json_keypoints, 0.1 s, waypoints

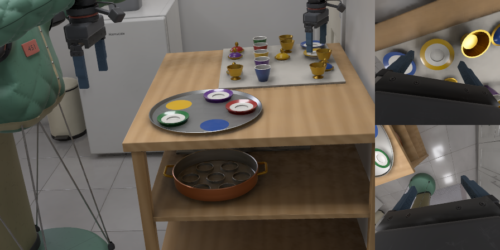R 512 -432 243, 0 0 -100, 0 -100 0, 110. L 1013 420 50, 0 0 -100, -40 -92 0, 110. Base. Camera 972 -1501 594, -21 89 -40, 98 19 -9
{"right": {"points": [512.4, -431.2, 362.9, 512.5, -366.5, 242.7, 512.3, -496.5, 243.1]}, "left": {"points": [1014.1, 419.9, 169.8, 987.4, 360.4, 50.0, 1039.5, 479.1, 49.6]}, "base": [0.0, 0.0, 0.000]}

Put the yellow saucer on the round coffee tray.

{"right": {"points": [512.8, -430.9, 362.6, 513.0, -366.3, 242.4, 512.9, -496.3, 242.9]}, "left": {"points": [1014.5, 419.7, 155.6, 987.9, 360.2, 35.8, 1040.0, 478.9, 35.4]}, "base": [0.0, 0.0, -0.001]}
